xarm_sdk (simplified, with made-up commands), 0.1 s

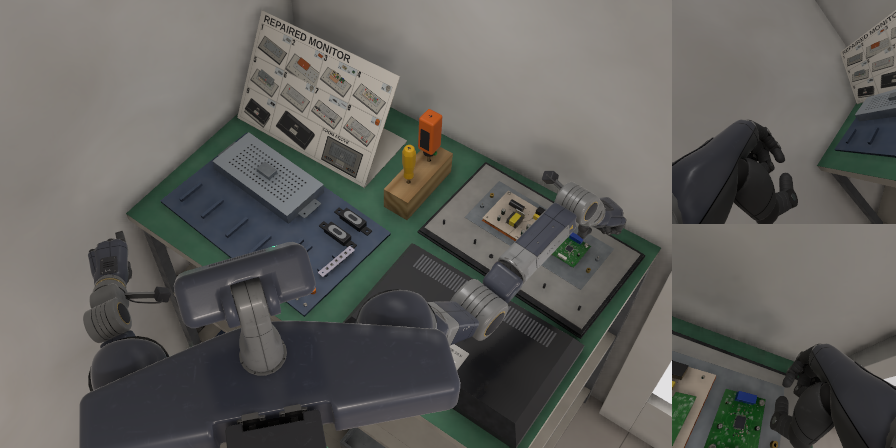R 437 -749 88, 0 0 -100, 40 -92 0, 5, tips 18 33 107, 18 61 109, 6 43 74, -10 40 66, -21 39 59. L 500 269 210, 57 0 -82, -82 0 -57, 6, tips 17 -32 107, 18 -62 108, 6 -43 74, -10 -40 66, -21 -39 59. Base. Camera -547 -54 1643, 59 -7 -81, -18 -98 -5
right.set_servo_cartesian([437.3, -748.6, 88.2, 179.9, 0.1, 23.4])
right.set_gripper_position(42)
right.move_thumb(17.6, 32.6, 106.6)
right.move_index(18.1, 61.3, 108.5)
right.move_middle(6.2, 43.3, 73.8)
right.move_ring(-10.1, 40.3, 65.8)
right.move_little(-21.1, 39.4, 59.5)
left.set_servo_cartesian([499.5, 269.4, 210.0, -145.2, 0.0, -89.6])
left.set_gripper_position(50)
left.move_thumb(17.1, -32.0, 106.7)
left.move_index(17.9, -62.3, 107.8)
left.move_middle(6.3, -43.1, 74.0)
left.move_ring(-10.1, -40.5, 65.9)
left.move_little(-21.3, -39.5, 59.2)
base.move(0.0, 0.0, 0.0)

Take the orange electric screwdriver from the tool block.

right.set_servo_cartesian([437.2, -748.5, 87.9, 180.0, 0.2, 23.4])
right.set_gripper_position(282)
right.move_thumb(17.6, 10.5, 123.6)
right.move_index(17.1, 86.3, 125.5)
right.move_middle(4.2, 57.3, 108.8)
right.move_ring(-10.2, 40.3, 65.7)
right.move_little(-20.8, 39.3, 59.4)
left.set_servo_cartesian([499.6, 269.4, 209.8, -145.2, 0.0, -89.6])
